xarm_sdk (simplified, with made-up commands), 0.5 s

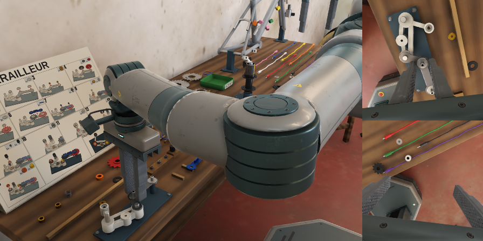R 326 -500 1009, 0 0 -100, -56 -83 0, 128. L 413 556 832, 0 0 -100, 99 -17 0, 27. Base. Camera -7 1002 1323, 49 -74 -46, -83 -55 0
right.set_servo_cartesian([326.4, -500.3, 1009.0, -179.9, -0.1, -34.4])
right.set_gripper_position(850)
left.set_servo_cartesian([412.8, 556.1, 832.5, 180.0, 0.0, 80.2])
left.set_gripper_position(182)
base.move(0.0, 0.0, 0.0)

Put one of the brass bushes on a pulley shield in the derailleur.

right.set_servo_cartesian([326.4, -500.2, 1009.1, -179.9, -0.1, -34.4])
left.set_servo_cartesian([429.0, 571.4, 864.0, 180.1, 0.0, 68.7])
left.set_gripper_position(180)
